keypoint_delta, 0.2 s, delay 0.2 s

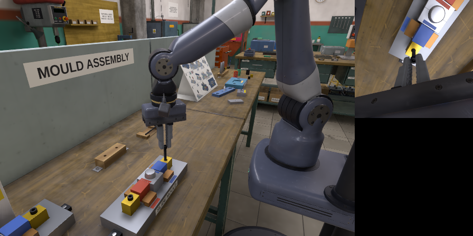R -34 308 515, 1 100 0, -93 0 -37, 11. Base. Camera 423, 0 41 91, 100 -1 0

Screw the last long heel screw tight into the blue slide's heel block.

R500527500491500507509500494 B500500500
